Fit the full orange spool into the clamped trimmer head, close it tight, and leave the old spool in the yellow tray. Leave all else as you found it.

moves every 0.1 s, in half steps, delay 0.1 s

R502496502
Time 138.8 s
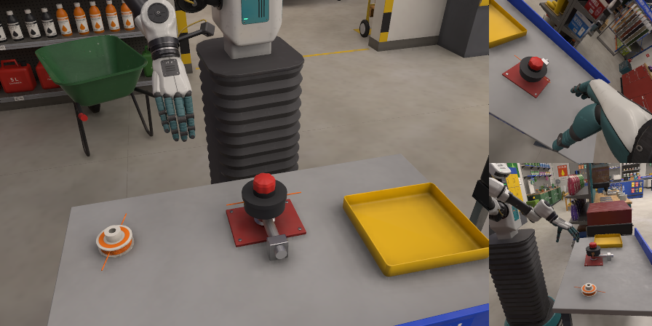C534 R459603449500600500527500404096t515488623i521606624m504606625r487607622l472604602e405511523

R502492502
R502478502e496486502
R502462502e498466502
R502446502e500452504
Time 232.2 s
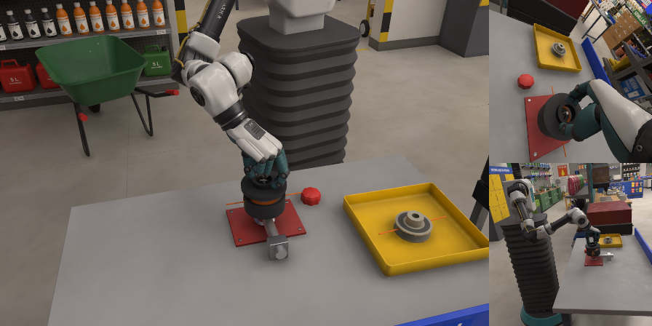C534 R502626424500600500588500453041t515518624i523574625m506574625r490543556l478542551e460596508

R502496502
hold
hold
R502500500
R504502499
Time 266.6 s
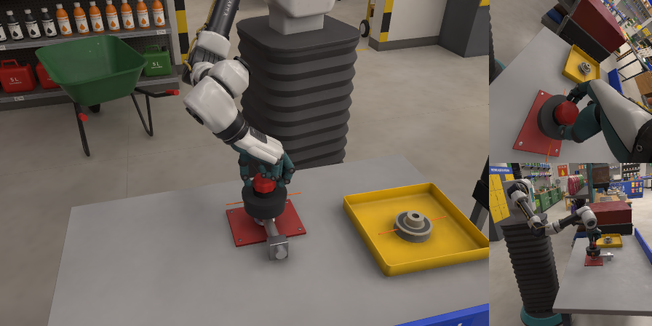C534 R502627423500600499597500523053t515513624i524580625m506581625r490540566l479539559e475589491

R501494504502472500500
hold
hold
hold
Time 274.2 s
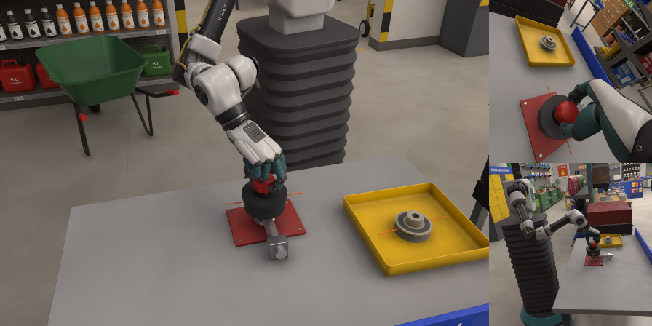C534 R502627424500600500566500425038t513519624i524572625m506572625r491540560l479540554e464602515

R502496502500608502500
R502498500502610502500
R504498501502610502500r500501498l500501499
R504496503502616502500
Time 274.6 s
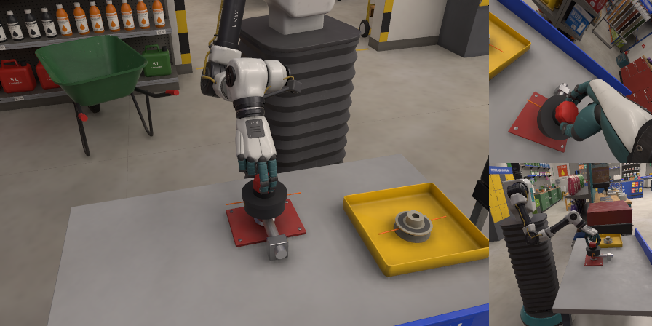C534 R502627424501600500495500400038t514519624i524572625m506572625r490541557l479541552e487611519

R502498500502616502500
R504498501502616502500
R504496503502616502500
R504496501502618500500
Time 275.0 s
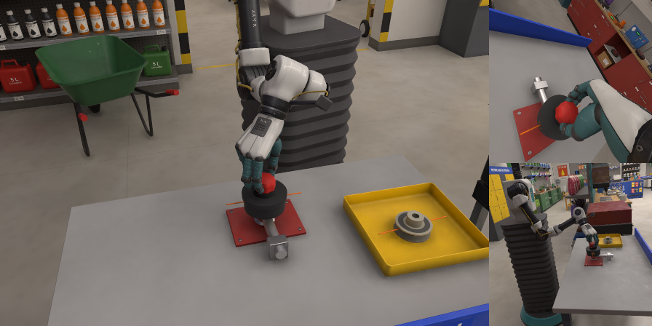C534 R502627424501600499424500435038t514519624i524572625m506572625r490542556l478542551e507608512

R504496501502612500500
R504496503502578502500
R504496503502534502500
hold
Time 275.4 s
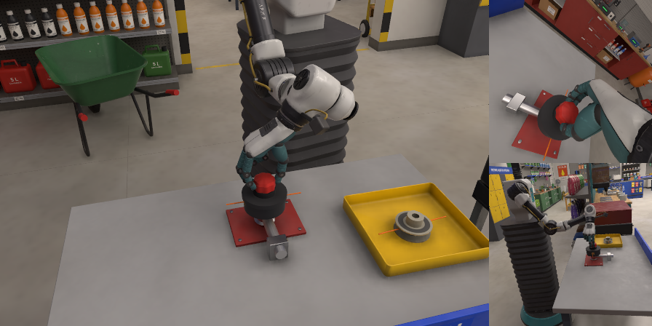C534 R502627424500600499400500494038t513519624i524572625m506572625r490542556l478542551e513600502

Rt506527493m499488496r500501500
hold
Rt503516497i499492499m500493498
R502496500502498500500t499501500i500499500m501499500r500499500
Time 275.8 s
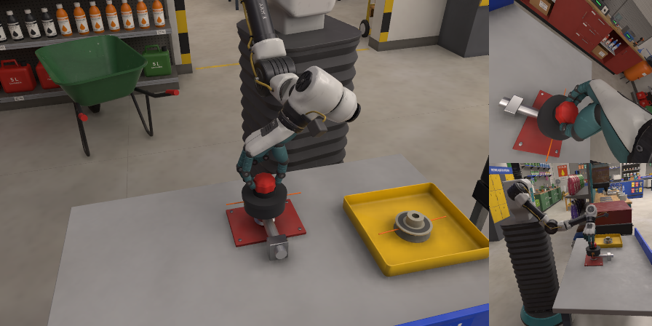C534 R502627424500600499400500495038t514519624i523572625m505571625r490543556l478542551e513600501

R502496500500496500500t499498500i500502500m501502500
R502496502500492500500t499496500i500504500m501504500
R504496503500472500500t500494500i500508500m500508500r500500502l500499501
R504498503500434500500t501495500i500506500m500508500r500499502l501498503
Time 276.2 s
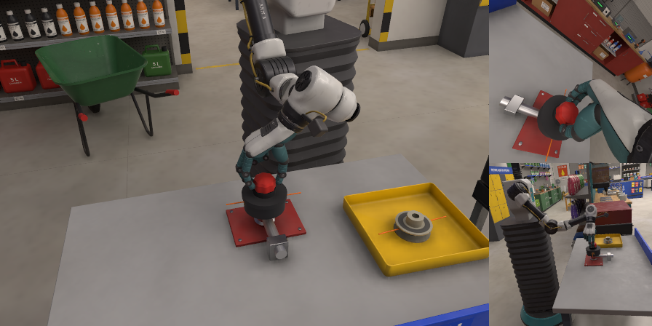C534 R502627423500600500400500490045t513515624i524575625m507575625r490542556l478542551e513601503

R501498504500404500500t501498500m500505500r500499506l501497504
R499496506500394500500t501500500m500501500r500499504l500499505
R499496504500392500500t501501500
R500496502498392500500r500500502l500500502
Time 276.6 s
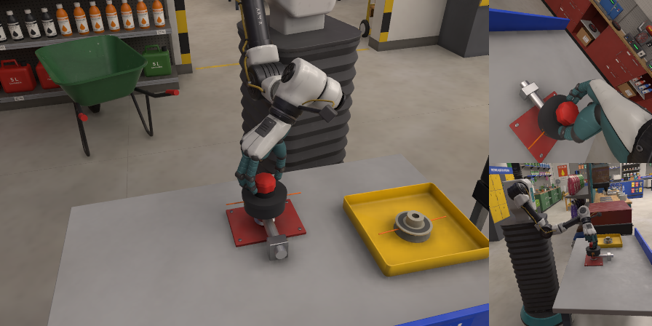C534 R502627424501600500427501431053t514512624i524580625m506581625r490540562l478539556e503609515

R502498500498392500500r500500502l501500502
R502498502498390500500r500500502
R502498502500392500500r500500502l500500502
R502496502500392500500r500500502l500500501
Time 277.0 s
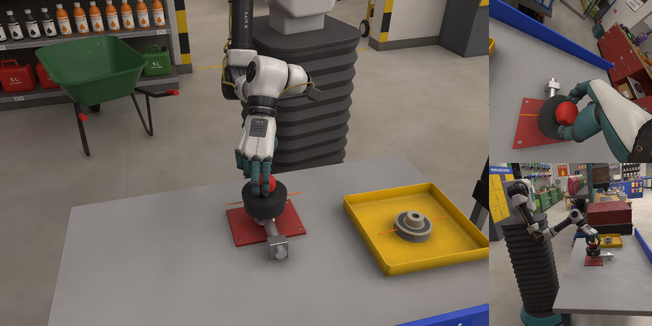C534 R502627424500600500496500400053t515513624i524580625m506581625r490540564l479539559e481610519

R502496502500392500500
R502496502500390498500
R500498502502392498500
R500496500502394498500
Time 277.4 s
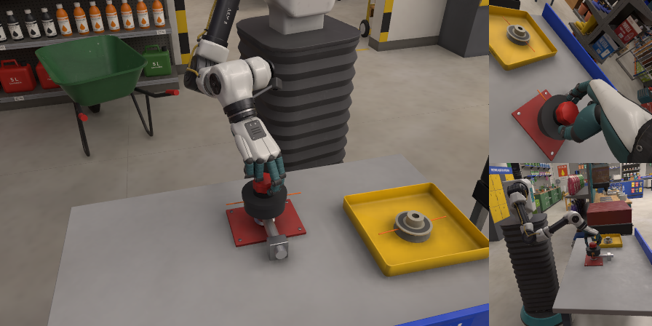C534 R502627424499600499567500426053t515513624i524580625m506581625r490540566l479539559e462600512

R500496498500392498500
R500496498500392498500
R502496500500390500500
R502496502500390500500
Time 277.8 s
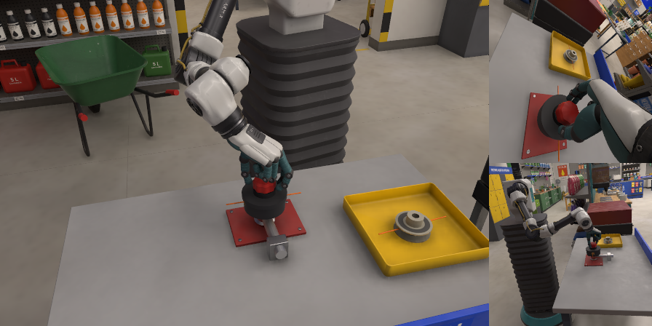C534 R502627423500600500600500493053t515513624i524580625m506581625r490540566l479539559e468592497

R502494502502412500500
R502494502502450500500
R501496504
hold
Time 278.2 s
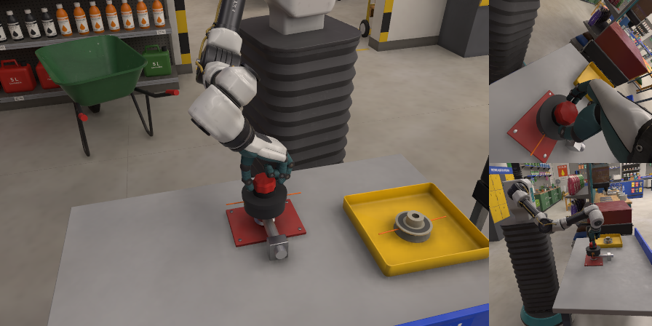C534 R502627423501600500591499542053t515513624i524580625m506581625r490540566l479539559e479588488

hold
hold
R502496502
Rt500505500i500495500m500495500
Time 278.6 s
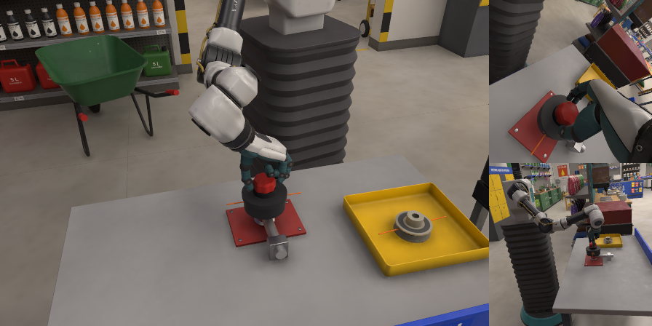C534 R502627424500600500591500542053t515513624i524580625m506581625r490540566l479539559e479588488

hold
R500496502500502500500t500505500i500495500m500495500
R500496502500504500500t500504500i500495500m500495500
R501498504500504500500t500504500i500495500m500495500
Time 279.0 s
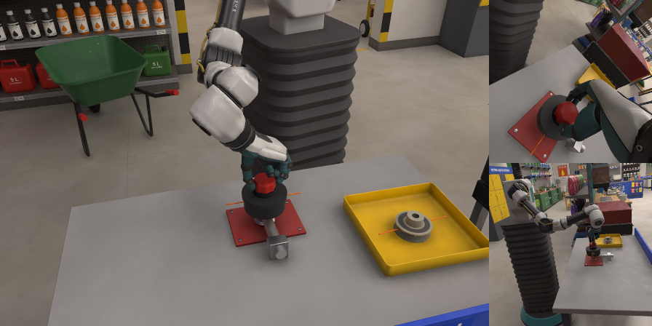C534 R502627423500600500591500542043t515518625i524575625m506576625r490540566l479539559e479588488

R501498504500506500500t501500500i500501500m500500499
R500496502500516500500t501509498i500496499m500496498l500500499
R500496502500530500500t502521495i499491498m500491497r500500497l500500497
R502496502498552500500t503529492i498486497m499486496l501500497
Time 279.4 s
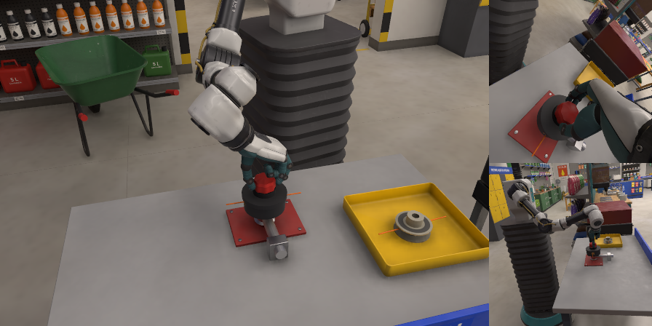C534 R502627423500600500593500536041t515518624i524574625m506575625r490540566l479539559e477588489

R501496504498584502500t503527493r500500497
R501496504500604500500t503527492i498485496m500486496r500500497l501501498
R501496504500608500500l501501498
R502496502500608500500t504527492i499485497r500500497l500500498
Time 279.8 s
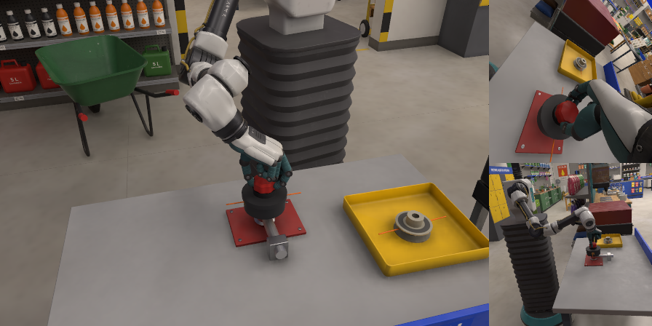C534 R502627423500600500597500475037t513521624i524573625m506573625r490540561l479540556e462595505

R504496503500608500500i498485497r500500497l500500498
R504496503500612500500
R504496503500612500500t506527492r499501498l500501498
R504496503500610502500
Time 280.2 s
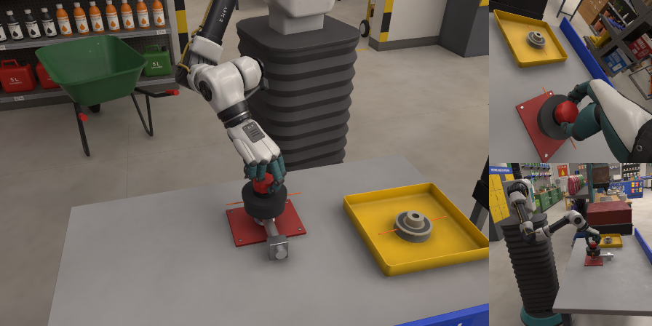C534 R502627423501600500552500414037t513521624i524573625m506573625r491540558l479540553e467605517

R504496503500608502500
R504496501502612502500r500501499l500501499
R504496501502614502500
R504496501502614502500
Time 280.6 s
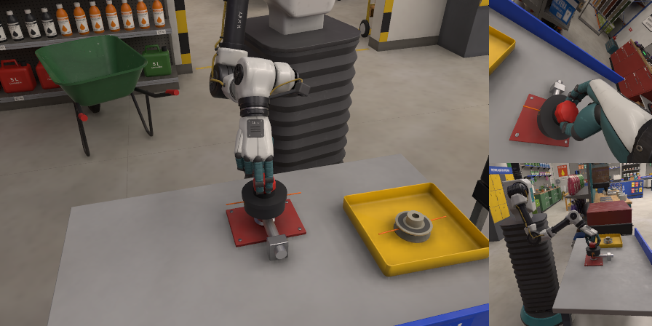C534 R502627424501600500477500403037t514521624i524573625m506573625r490541557l478541552e493611519

R504496501502616502500t505528492r500501499
R504496501502618502500
R504496501504618501500
R504496499504614501500
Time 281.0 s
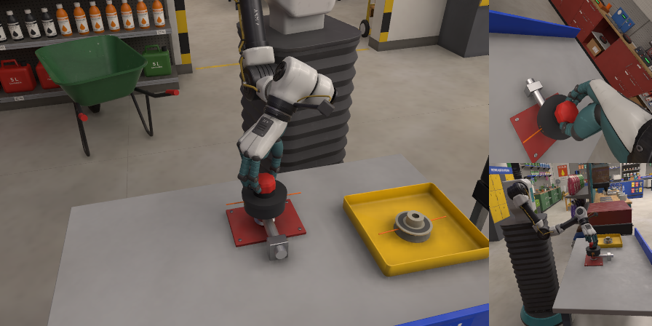C534 R502627424501600499419500442037t515521624i524572625m506572625r490542556l478542551e507608512

R504496499502582502500
R504494501502538502500
hold
R502496500
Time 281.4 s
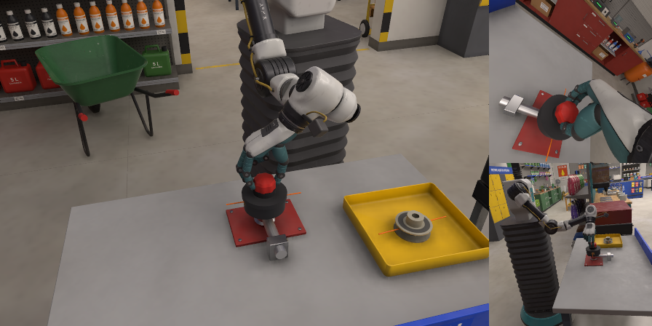C534 R502627424500600499400500495036t514521624i524572625m506573625r490542556l478542551e514600502

hold
Rt504517496i499491498m500492498
Rt501503500i500498500m500499500
R502496500500496498500t500498500i500502500m500502500
R504496501500492498500t500497500i500504500m500504500
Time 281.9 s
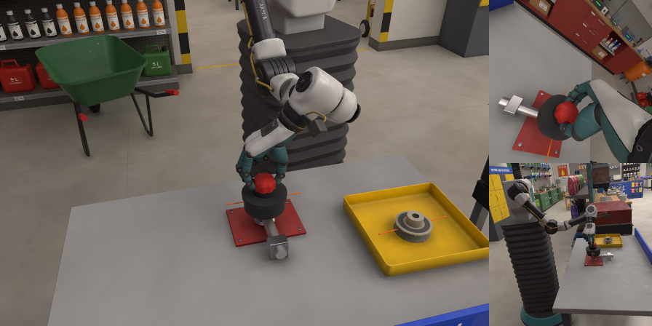C534 R502627424500600499400500494040t513518624i524573625m506573625r490542556l478542551e513601502

R504496501502476500500t501493500i500508500m500508500r500499501l500499501
R504496503502442500500t501493500m500508500r500497503l500498504
R503496505502412500500t501496500m500504500r500499506l500499503
R501496506500398500500r500499505l501498503
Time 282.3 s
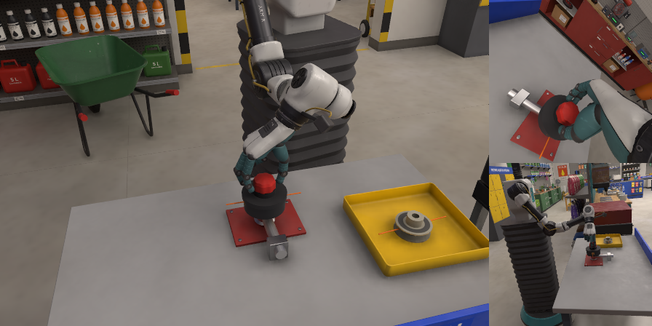C534 R502627423501600500409501459054t514512624i524581625m506582625r490540559l478540554e510605508

R499496504498396500500t501501500m500499500l501499504
R500496502498398500500r500500502l501499504
R502496500500400500500r500500502
R502498502500398500500r500500502
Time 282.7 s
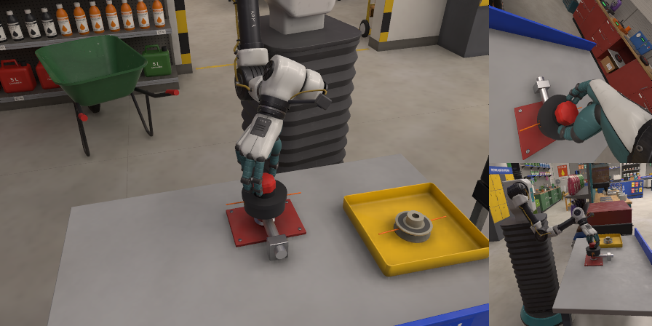C534 R502627423500600500460500408053t515513624i524581625m506581625r490540564l479539558e496611518

R502498502498398500500r500500502l500500501
R502498502498398500500r500500502
R502496502500414500500
R502496502500450498500
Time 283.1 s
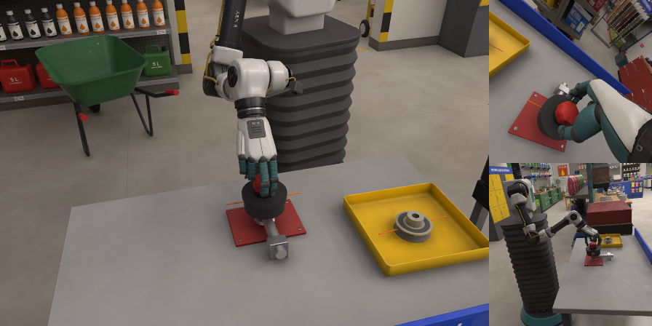C534 R502627424499600499528499404053t515513624i524581625m506581625r490540566l479539559e474607518

hold
hold
hold
hold
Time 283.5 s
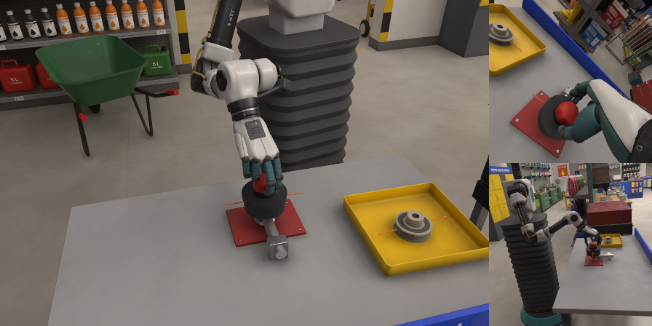C534 R502627424501600500535499406053t515513624i524581625m506581625r490540566l479539559e470606518

hold
hold
R498498500
hold
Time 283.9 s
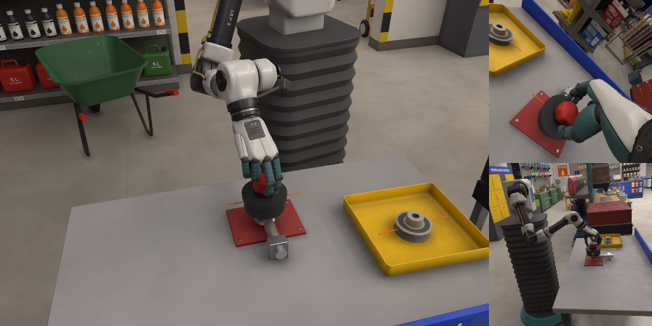C534 R502627424501600500535499406053t515513624i524581625m506581625r490540566l479539559e470606518

hold
R502496502
hold
Rt500504500i500496500m500497500
Rt500505500i500495500m500495500
Rt500505500i500495500
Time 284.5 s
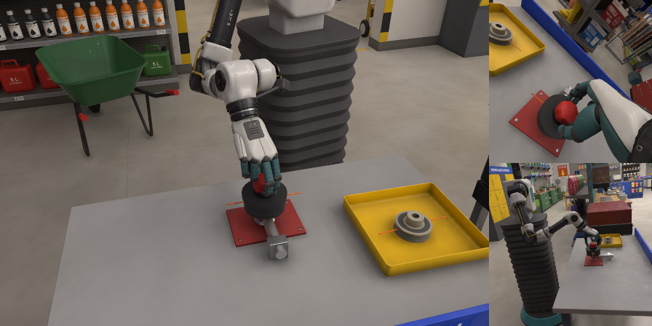C534 R501627424501600500535499406048t515515624i524578625m506578625r490540566l479539559e470606518

Rt500504500i500495500m500495500
Rt500504500i499499500m500496500
Rt500504500m500496500
Rt500499500m500499500
Rt501516497i499490498m500493498r500500499
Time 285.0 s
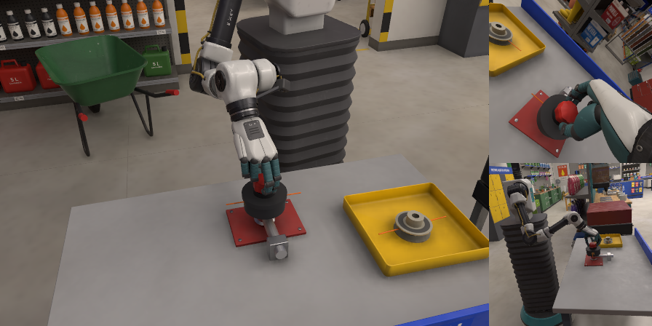C534 R502627423501600500535499406040t515519624i523576625m506574625r490540566l479539559e470606518

Rt503537487i498479495m500483494r500500497l500501498
Rt506553473i497470490m499474488l501500497
Rt506552473m499474488r500500497l501501497
R502496500500504502500t506552473i497469490m499472488r500500497l501501498
R502496500500512502500r500500497l500500498
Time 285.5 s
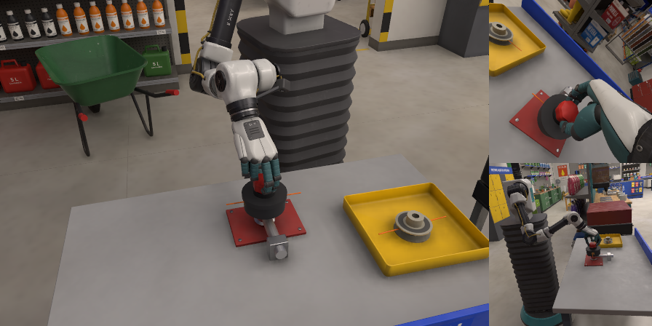C534 R502627424500600500534500406036t515522624i524574625m505573625r490540562l479540556e470606518

R502496500500528500500r500500497l500500498
R500496500500544500500
R500498500500568500500t506552472r500501497l500501498
R500498500502594500500
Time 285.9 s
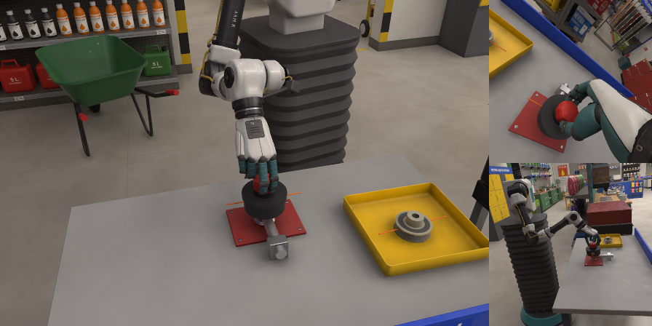C534 R502627424501600500505500400036t516522624i525573625m505572625r490540559l479540554e480610519

R500498500502608502500
R500498500502612502500r499501498l500501498
R500498500502610502500
R500498500500610502500
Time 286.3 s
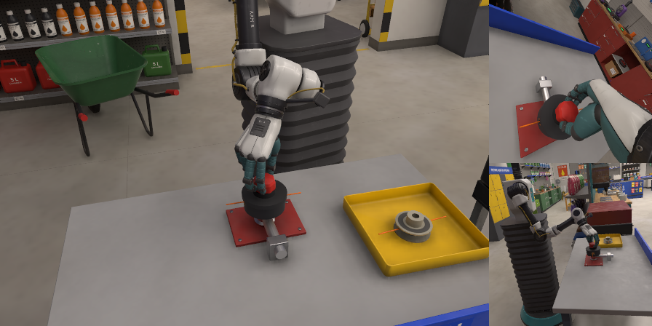C534 R502627424501600500433501425036t514521624i525572625m505572625r490541556l478541551e503610515

R500496502500590502500i495472490r500502499
R497496504502564500500
R497496504502544500500t513553472
R497496507502532500500
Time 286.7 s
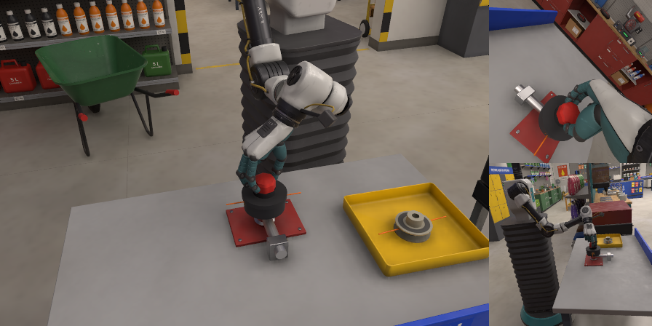C534 R502628422500600499406500465035t504521623i525570625m505573625r490543556l478541551e511605507

R496496509502520498500t520554472i496475491m500471487
R496496509502512498500t523553472
hold
Rt522554471i495474490
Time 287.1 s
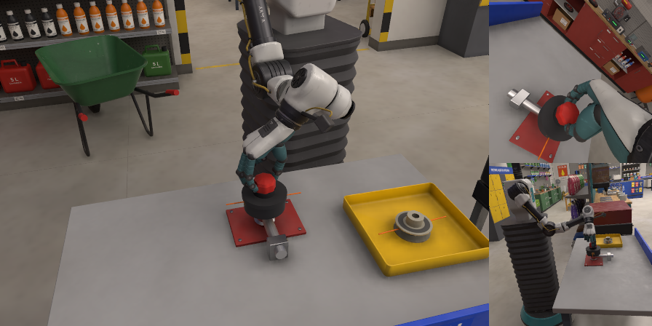C534 R502628423499600499404499474035t506521623i526570625m513572625r490543556l478541551e512604506

hold
R500496502502500498500t514536488i496484496m494480493
R500496502502494498500t502507499i499497499m499497499
R502496502500488498500t500498500i500502500m501501500
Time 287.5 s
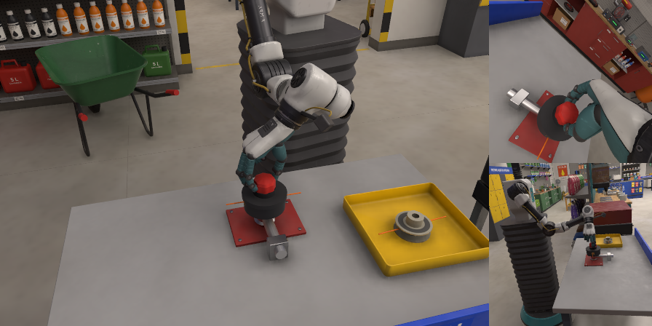C534 R502627423499600500404499471036t506520623i525570625m512573625r490543556l478541551e511604506

R502496502500484498500t500497500i501504500m502504500
R502496502500484498500t502492499i500508500m501508500r500499501l500499501
R502496502500486500500t505482499i500521500m500518500r500499502l501498503
R502496502500490500500t507484500i499515500m497514500r500498506l501498505
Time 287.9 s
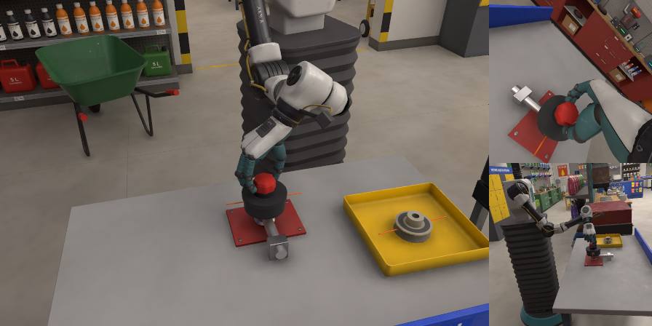C534 R501627423500600500408500461056t508511623i526581625m513582625r490542557l478540552e510605508

R502498502500492500500t506492501i498509500m494507500r500499504l500499503
R502490502500490500500t504500501m495500500l500500502
R501474504500480500500m496499500r500498503l500500502
R501456504500470500500t501502500r500498504
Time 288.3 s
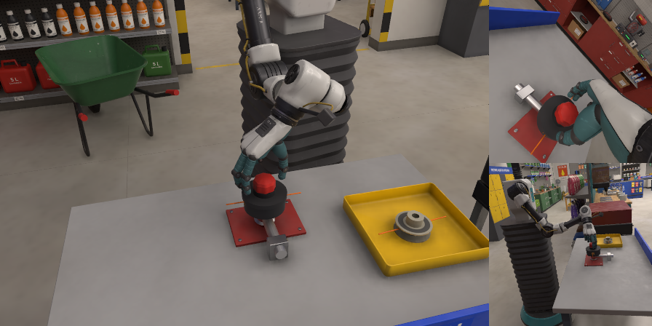C534 R502626423500600500412500453072t515503624i524590625m507589625r490541561l478539556e509606509

R499448504500464500500
R497448507500464500500r500500502l501500502
R492450513500464500500r500501501
R486454520500462500500r500501501
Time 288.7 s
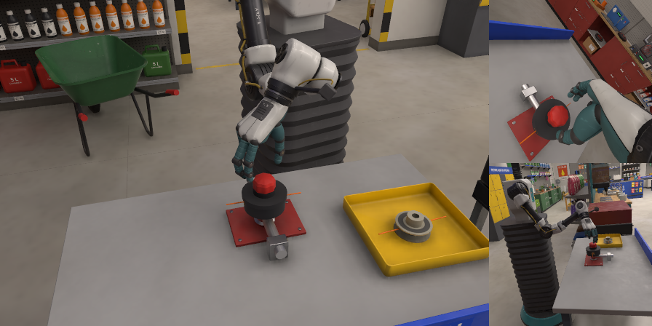C534 R501616424500600500427500432070t515504624i524590625m506589625r490539565l479539558e506607510

R479460527500462500500r500501501l500500501
R474468532500462500500
R471472535500464500500
R471474537500462500500
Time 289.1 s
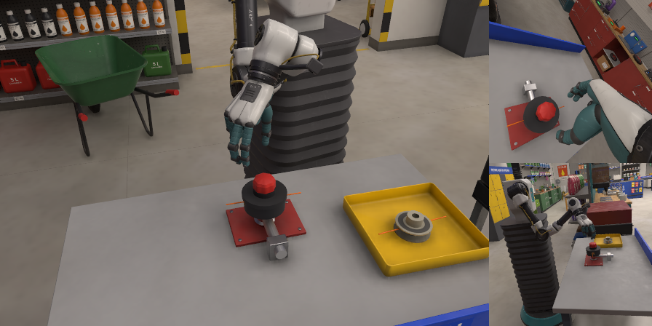C534 R495609430500600500447500415070t515504624i524590625m506589625r490540566l479539559e493609513

R471474535500462500500
R473474534500464500500
R476476532498468500500
R483480527500474500500
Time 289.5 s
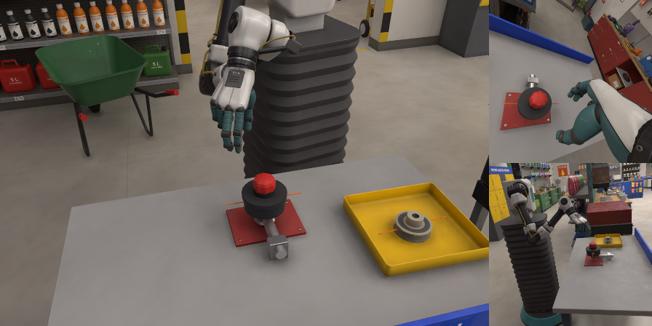C534 R489605437500600499471499404070t515504624i524590625m506589625r490540566l479539559e469606518

R493488515500486498500
hold
hold
hold
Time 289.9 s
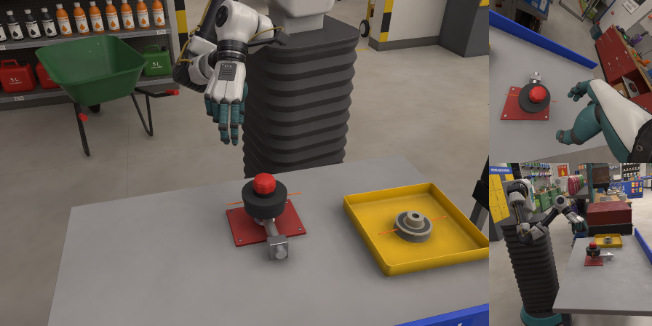C534 R488603439501600500477500403070t515504624i524590625m506589625r490540566l479539559e459602519

hold
hold
hold
R504498501
